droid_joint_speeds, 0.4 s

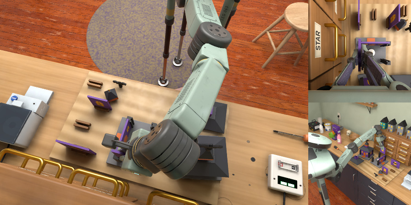R joints -37 104 71 34 73 105 69, 884 131 180, 11 -40 -91, -97 -26 0, 5. Torso joints 613. Base. Camera 920 242 713, -35 -21 -91, -51 86 -1

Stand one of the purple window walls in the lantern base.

[-0.02, -0.02, 0.00, 0.06, 0.00, -0.02, -0.02, 1.00, 0.000, 0.000, 0.000, 0.000]
